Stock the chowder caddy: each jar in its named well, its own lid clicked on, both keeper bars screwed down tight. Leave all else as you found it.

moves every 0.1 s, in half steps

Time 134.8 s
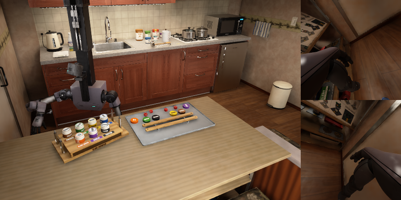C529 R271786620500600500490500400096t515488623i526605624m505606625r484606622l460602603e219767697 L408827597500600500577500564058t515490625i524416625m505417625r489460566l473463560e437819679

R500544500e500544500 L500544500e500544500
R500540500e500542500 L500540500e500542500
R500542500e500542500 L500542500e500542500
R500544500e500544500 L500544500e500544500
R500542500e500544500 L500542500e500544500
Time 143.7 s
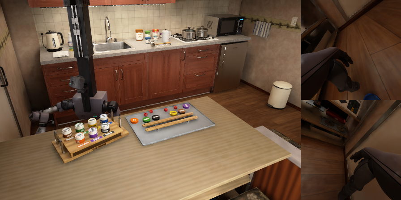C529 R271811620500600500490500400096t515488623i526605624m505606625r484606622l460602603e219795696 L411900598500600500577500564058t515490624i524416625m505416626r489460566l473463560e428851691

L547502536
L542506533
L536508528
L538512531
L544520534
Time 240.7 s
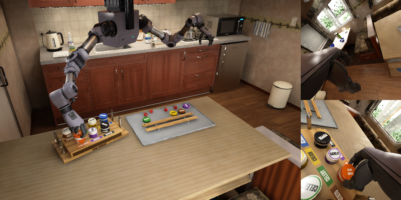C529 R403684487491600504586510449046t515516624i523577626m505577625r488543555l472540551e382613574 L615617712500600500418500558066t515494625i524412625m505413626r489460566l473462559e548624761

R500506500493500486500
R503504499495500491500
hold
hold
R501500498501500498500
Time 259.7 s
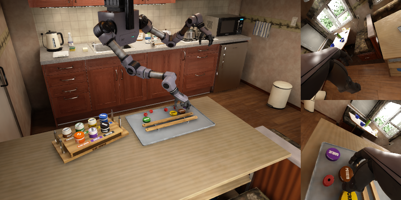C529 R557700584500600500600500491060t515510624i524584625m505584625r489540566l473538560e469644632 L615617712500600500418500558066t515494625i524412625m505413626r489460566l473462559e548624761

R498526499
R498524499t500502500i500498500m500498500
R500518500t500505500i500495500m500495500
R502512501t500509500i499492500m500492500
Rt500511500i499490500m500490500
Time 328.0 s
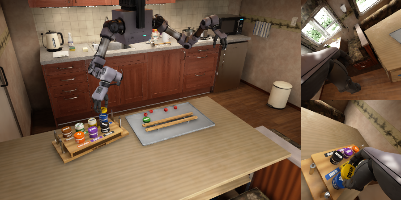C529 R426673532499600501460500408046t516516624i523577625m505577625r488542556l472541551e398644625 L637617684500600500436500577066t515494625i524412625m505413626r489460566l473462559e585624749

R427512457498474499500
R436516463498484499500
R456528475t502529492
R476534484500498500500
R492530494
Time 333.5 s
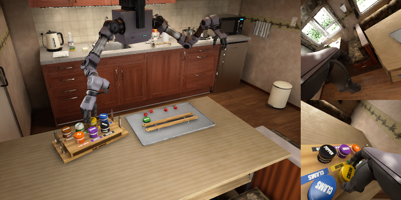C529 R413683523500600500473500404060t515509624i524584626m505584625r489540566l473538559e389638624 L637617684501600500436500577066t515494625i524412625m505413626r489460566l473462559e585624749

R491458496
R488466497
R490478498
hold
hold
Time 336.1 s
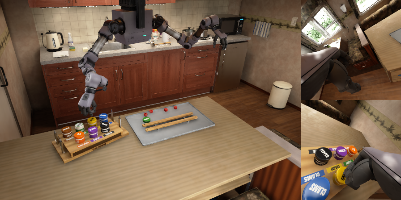C529 R411680523500600500473500404000t530547586i519535619m505544574r489540567l473537560e385635623 L637617684501600500436500577066t515494625i524412625m505413626r489460566l473462559e585624749

R500526500t494495494i501511505
R500522500t494494495
R500518500t494494494i501512505
R500514500t494494495i501513505
R500514500t495495496i501514506
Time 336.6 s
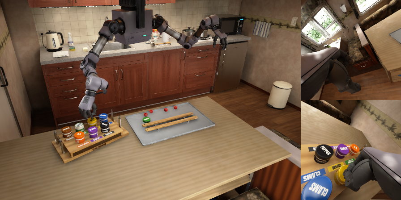C529 R411684523500600500473500404000t530544584i519534618m505544574r489540566l473537559e387637624 L637617684501600500436500577066t515494625i524412625m505413626r489460566l473462559e585624749

R499518502t495496495i501517507
R501522503i502519508
R500524504t495496496i502521509
Rt496495495i502523509
R500520509i502525510
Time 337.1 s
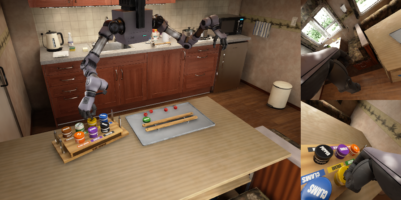C529 R411685522500600499473499404000t528541581i519533617m505544574r489540566l473537559e388638624 L637617684500600500436500577066t515494625i524412625m505413626r489460566l473462559e585624749

R500516509i502526511
R500506509t498498498i502527511
R501498507t498499498i502528510
R500488504t497500499
R498480499t497501499i502523507
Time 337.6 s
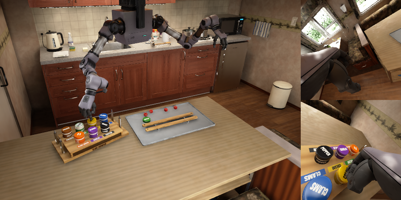C529 R411682523500600500473500404000t525542581i521555627m505544574r489540566l473537559e386637624 L637617684501600500436500577066t515494625i524412625m505413626r489460566l473462559e585624749

R498476499i501516503
R500474500t498501499i500496499
R500482500t499501499i499489497
R500488500t499501499i499488497
R500492500
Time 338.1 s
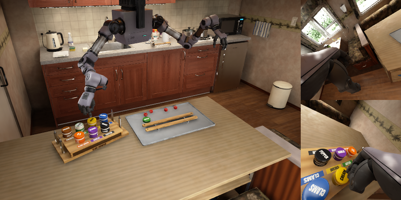C529 R411678523500600500473500404000t522543581i520548625m505544574r489540566l473537559e384634623 L637617684501600500436500577066t515494625i524412625m505413626r489460566l473462559e585624749

Ri500499500
Rt499501500
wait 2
Rt500501507i501509502m500500504
Rt498492529i502527505m500502521
Rt496468542i504541503m500523542
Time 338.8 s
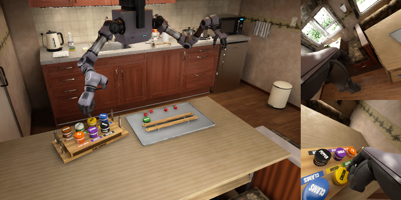C529 R411677523500600500473500404000t520542598i522564629m505543587r489540566l473537559e384634623 L637617684501600500436500577066t515494625i524412625m505413626r489460566l473462559e585624749

Rt495449535i504546498m500555545
Rt496454517i503530496m500554530
Rt498471501i502521495m500537511
Rt499487497i501512496m500519500
hold
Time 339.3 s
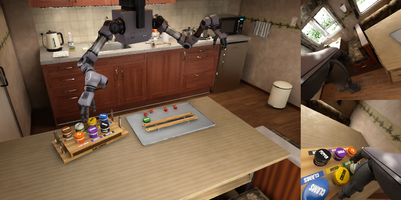C529 R411677523500600500473500404095t515491624i525600626m505601626r489540566l473537559e384634623 L637617684500600500436500577066t515494625i524412625m505413626r489460566l473462559e585624749

Rt500497499
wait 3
Rt500509502i500500499m500496500
Rt500513502i500496500m500493500
Rt500515501i499493499m500490500
Rt500513500i500495498m500489500
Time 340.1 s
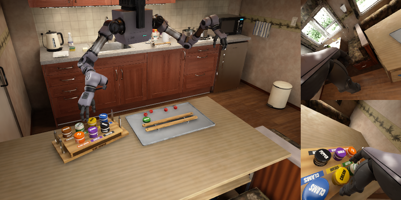C529 R411677523500600500473500404083t515499625i525595627m505600625r489540566l473537559e384634623 L637617684501600500436500577066t515494625i524412625m505413626r489460566l473462559e585624749

Rt500510500i500497498m500489500
Rt500505500i500496499m500489500
Rt500504500i499495500m500495500
Ri499495500m500495500
Rt500501500i500495500m500497500
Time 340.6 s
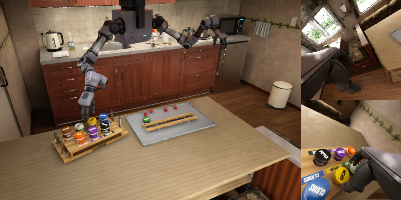C529 R411677523500600500473500404064t515509624i524588625m505587625r489540566l473537559e384634623 L637617684501600500436500577066t515494625i524412625m505413626r489460566l473462559e585624749

Rt500504500i500498500
Rt499500500m500499500
Rt500499500i500498500m500499500
Rt500498500
Rt500499500
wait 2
R504504502
R508506502
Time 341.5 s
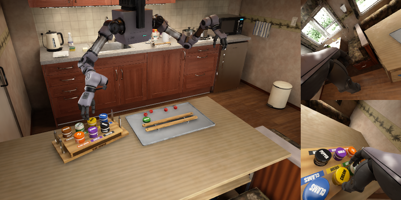C529 R411678523500600500473500404059t515510624i524584625m505584625r489540566l473537559e384634623 L637617684500600500436500577066t515494625i524412625m505413626r489460566l473462559e585624749

R510512502
R508516502
R504522502
R502524501
R500524500
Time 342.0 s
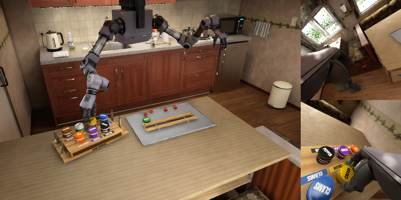C529 R412682523500600500473500404059t515510624i524584625m505584625r489540566l473537559e387637624 L637617684501600500436500577066t515494625i524412625m505413626r489460566l473462559e585624749

R500522500t500502500i500498500m500498500
R499518502t500505500i499495500m500495500
R498512499t500509500i499492500m500492500
Rt500511500i499490500m500490500
Rt500503500i500496500m500496500
Rt501510499i500497500m500497499r500500498l500500499
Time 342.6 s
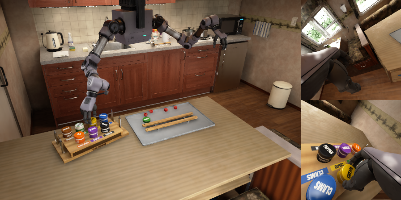C529 R412686523500600500473500404048t515514625i523578626m505578625r489540565l473537559e389639624 L637617684501600500436500577066t515494625i524412625m505413626r489460566l473462559e585624749

Rt502522496i499492499m500493498r500500497l500500497
Rt503530493i499488497m500489496
Ri499487497m500488496r500500497
Rt502530493i499484497m500485496r500500497l500500498
Rt502529493l500500498
R500498500r500500497l500500498
R500496500l500500498
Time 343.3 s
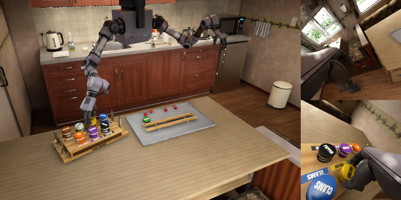C529 R412686523500600500473500404046t514516624i523577625m505577625r489540560l473537555e389639624 L637617684501600500436500577066t515494625i524412625m505413626r489460566l473462559e585624749

R500492500r500501497l500501498
R500490500
R500492500
R500494500t504530492r500501498l500501498
hold
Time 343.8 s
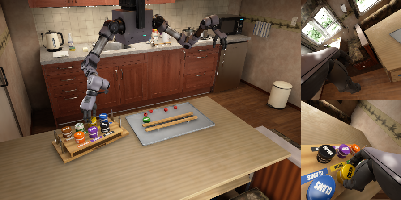C529 R412684523500600500473500404046t514516624i523577625m505577625r488541557l473539552e388638624 L637617684501600500436500577066t515494625i524412625m505413626r489460566l473462559e585624749

hold
Rr500502499l500501499
hold
R500500500
R500504500
R500508500
R500512500
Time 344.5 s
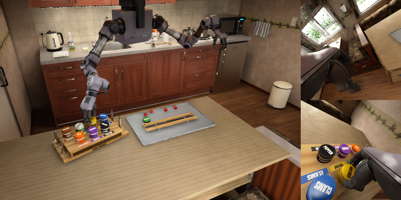C529 R412685523500600500473500404046t515517624i523577625m505578625r488543555l472540551e389639624 L637617684501600500436500577066t515494625i524412625m505413626r489460566l473462559e585624749

R500512500t502522495i499488498m500488497
R500510500t501508499i500496499m500496499
R500508500t500499500i500501500m500501500
hold
R501506503i500501500m500501500
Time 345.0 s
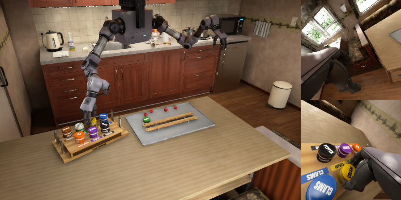C529 R412687523500600500473500404050t515514624i523578625m505579625r488543555l472540551e390639624 L637617684501600500436500577066t515494625i524412625m505413626r489460566l473462559e585624749

R501500503t500501500i500501500m500501500
R499494502t500498500i500503500m500503500
R502476501t500493500i501507500m500507500r500499503l500499502
R510454502r500499505l501498505
R531436510500504500500t500497500i500503500m500503500r500499505l501497506
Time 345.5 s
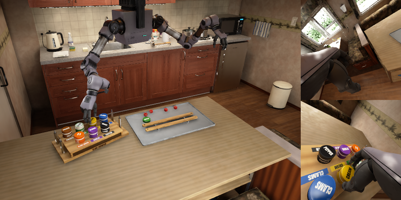C529 R413684524500600500473500404058t514510624i524583625m505584625r488543557l472539552e388638624 L637617684500600500436500577066t515494625i524412625m505413626r489460566l473462559e585624749

R554430521502510501500i500499500m500499500r500499505l500498505
R579446533502518501500r500499505l500500504
R597468539500524500500r500499504
R607492544500528500500t500501500r500498503
R608506542500530500500r500499502l500500501
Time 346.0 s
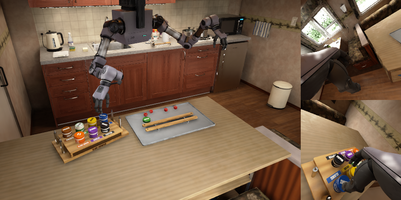C529 R430671530500600500460500408060t515509624i524584625m505584625r489541565l473538559e406646624 L637617684501600500436500577066t515494625i524412625m505413626r489460566l473462559e585624749

R610516543502530501500
R607520544502530501500
R606522543500530500500
R607524544500530500500
R604526542500528500500
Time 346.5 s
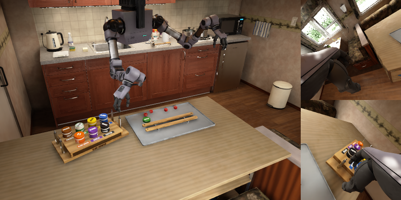C529 R461676542500600500434500425060t515510624i524584625m505584625r489540566l473537559e441652631 L637617684501600500436500577066t515494625i524412625m505413626r489460566l473462559e585624749

R602526542500528500500
R602532542500528500500
R600538541500526500500
R593550537500520500500
R581560534501512498500
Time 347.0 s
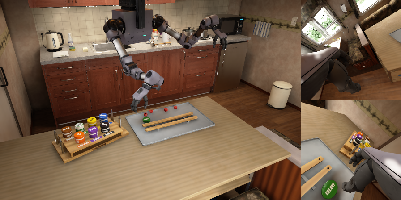C529 R485683552499600500420499440060t515510624i524584625m505584625r489540566l473537559e464646636 L637617684501600500436500577066t515494625i524412625m505413626r489460566l473462559e585624749

R555564524501506498500
R527558513
R508542502500500500500
R502526501
R500512500
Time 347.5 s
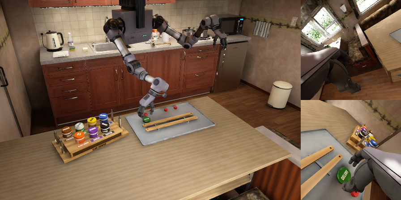C529 R495697556499600500417500444060t515510624i524584625m505584625r489540566l473537559e469644637 L637617684501600500436500577066t515494625i524412625m505413626r489460566l473462559e585624749

R500508500
hold
hold
hold
hold
R498504499
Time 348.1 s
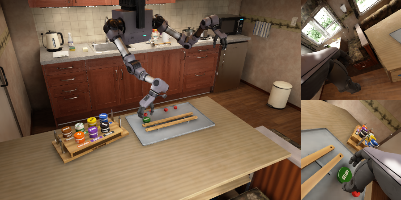C529 R495698555500600500417500444060t515510624i524584625m505584625r489540566l473537559e469644637 L637617684501600500436500577066t515494625i524412625m505413626r489460566l473462559e585624749

R498510499
R500518500
R500522500
R500524500
R500524500t500502500i500498500m500498500
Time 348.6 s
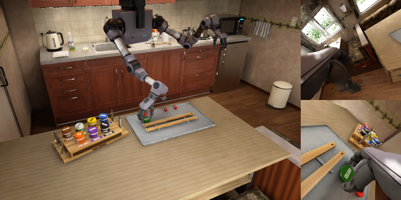C529 R495703556500600500417500444060t515510624i524584625m505584625r489540566l473537559e469643636 L637617684501600500436500577066t515494625i524412625m505413626r489460566l473462559e585624749

R500518500t500506500i499495500m500495500
R500512500t500509500i499491500m500492500
R501506498t500511500i499490500m500490500
Rt500503500i500496500
Rt501510499i500496500m500497499r500500499l500500499
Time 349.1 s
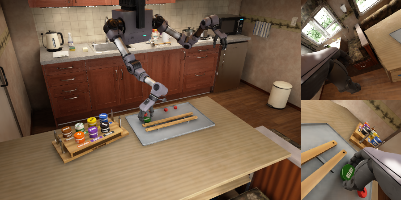C529 R495705555500600500417500444049t514514625i523577626m505576626r489540566l473537559e470643635 L637617684501600500436500577066t515494625i524412625m505413626r489460566l473462559e585624749

Rt503522496i499492499m500494498r500500497l500500498
Rt503531493i499488498m500490497l500500497
Rt503529493i499487497m500489496r500500497
R499498502t503530493i499483497m500485496r500500497l500500498
R497482501l500500498
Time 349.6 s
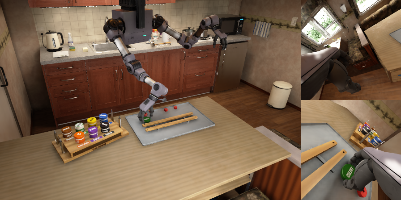C529 R495705556500600500417500444046t514517624i523578625m505577625r489540562l473538556e470643636 L637617684500600500436500577066t515494625i524412625m505413626r489460566l473462559e585624749

R496460498r500500497l500500498
R486430491i499484497m500486496r500501497l500500498
R473412487500498500500
R451408477500492500500r500501497l500501498
R433416468502484501500
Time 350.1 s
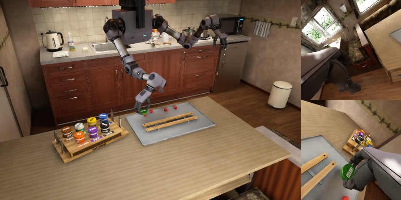C529 R487686552500600500420500441046t514516624i523577625m505577625r488541557l473538553e466646637 L637617684500600500436500577066t515494625i524412625m505413626r489460566l473462559e585624749

R419434462502476501500
R406446456500472500500r500501499l500501499
R401464453499472502500
R399474452499472502500
R395482450500470500500l500501499
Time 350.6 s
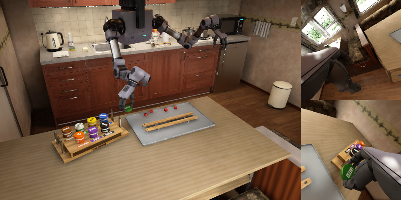C529 R462675541500600500437500422046t514516624i523577625m505577625r488542556l472539552e445651630 L637617684500600500436500577066t515494625i524412625m505413626r489460566l473462559e585624749

R395486450500470500500
R397486451500470500500
R395486450500470500500
R393486450500470500500
R395488450500470500500
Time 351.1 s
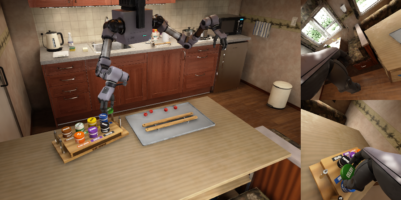C529 R435671528499600501460500408046t514516624i523577625m505577625r488542556l472540551e414647623 L637617684500600500436500577066t515494625i524412625m505413626r489460566l473462559e585624749

R392488451498470499500
R392490451498470499500
R393496450500470500500
R395502450500470500500
R401518453499478497500
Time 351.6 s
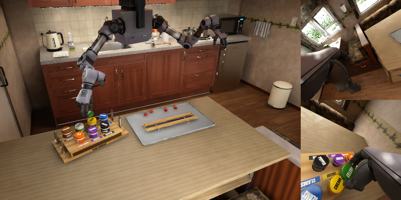C529 R408670516499600501486500401046t514516624i523577625m505577625r488542556l472540551e385630618 L637617684500600500436500577066t515494625i524412625m505413626r489460566l473462559e585624749

R409532459498486499500
R440546472
R469552485
R491544496500500500500
R498528499
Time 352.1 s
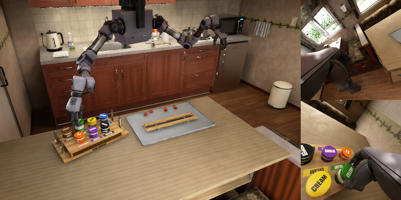C529 R397680511499600500490500400046t514516624i523577625m505577625r488542556l472540551e385628617 L637617684501600500436500577066t515494625i524412625m505413626r489460566l473462559e585624749

hold
hold
hold
hold
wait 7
R498500495509500500500
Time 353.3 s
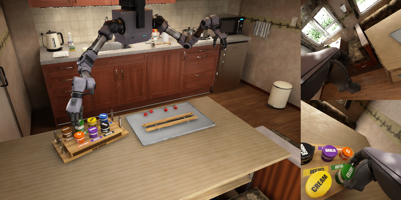C529 R397681511499600500490500400046t514516624i523577625m505577625r488542556l472540551e385629617 L637617684501600500436500577066t515494625i524412625m505413626r489460566l473462559e585624749

R498500490516500499500
R500500487521500497500
R500506491521500497500
R501506494516500499500
R501508498511500501500
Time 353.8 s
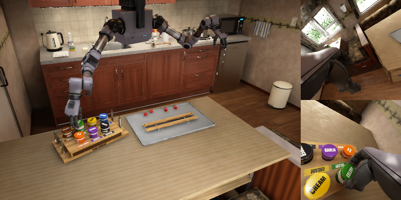C529 R397682509502599516490516402046t514516624i523577625m505577625r488542556l472540551e397627608 L637617684501600500436500577066t515494625i524412625m505413626r489460566l473462559e585624749

R500508504
R501506507
R498504508495500502500
R501502507488500501500
R498504508484500501500
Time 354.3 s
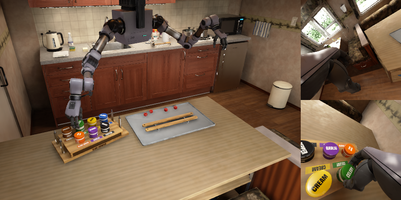C529 R397683511501599515490515402046t514516624i523577625m505577625r488542556l472540551e395628610 L637617684500600500436500577066t515494625i524412625m505413626r489460566l473462559e585624749

R501504507479500501500
R501506503479500501500
R500506500484500501500
R498502499491500500500
R500500500
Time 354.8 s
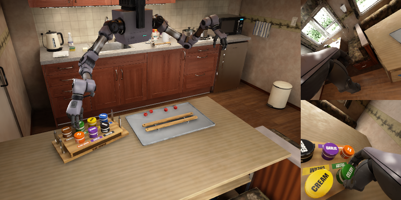C529 R397685511499600500490500400046t514516624i523577625m505577625r488542556l472540551e387631617 L637617684500600500436500577066t515494625i524412625m505413626r489460566l473462559e585624749

hold
hold
R500502500
R500504500
hold
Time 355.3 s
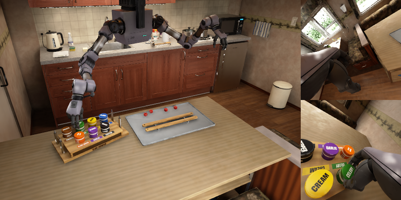C529 R397685511499600500490500400046t514516624i523577625m505577625r488542556l472540551e387631617 L637617684501600500436500577066t515494625i524412625m505413626r489460566l473462559e585624749

R500502500t503523495i499488498m500490498
R500502500t501508499i500496499m500496499
Rt500499500i500501500m500501500
hold
Ri500501500m500501500
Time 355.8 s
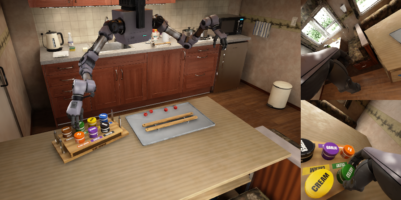C529 R397685511499600500490500400050t514514624i523579625m505578625r488542556l472540551e388631617 L637617684500600500436500577066t515494625i524412625m505413626r489460566l473462559e585624749

Rt500499500i500501500
Rt500498500i500503500m500503500
Rt500493500i501506500m500507500r500499503l500499502
Rt501495500i500505500m500506500r500499505l500498505
Rt501497500i500502500m500503500r500499505l501498506
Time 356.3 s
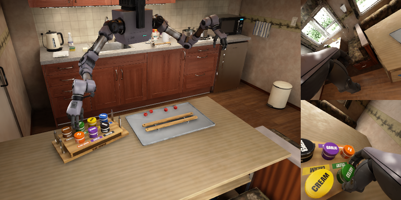C529 R397685511499600500490500400061t515509624i524585625m505585625r488541560l473538554e388631617 L637617684500600500436500577066t515494625i524412625m505413626r489460566l473462559e585624749

Rt501500500r500499506l500499505
Rt500501500i500499500m500499500r500499505l500500504
Rr500499504
hold
R500496500
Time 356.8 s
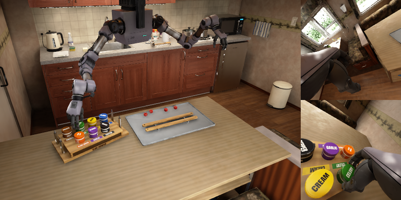C529 R397685511499600500490500400060t515509624i524584625m505584625r489540566l473538559e388631617 L637617684501600500436500577066t515494625i524412625m505413626r489460566l473462559e585624749

R498482499
R496466498
R495460497
R493466497
R495478497
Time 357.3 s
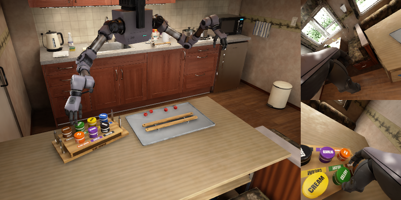C529 R396678511499600500490500400060t515509624i524584625m505584625r489540566l473538559e384628616 L637617684500600500436500577066t515494625i524412625m505413626r489460566l473462559e585624749

hold
R500500500
hold
hold
Rt516506501i501510499m500504501r500500502
Rt543530494i503528494m500517502r500499516l500499506
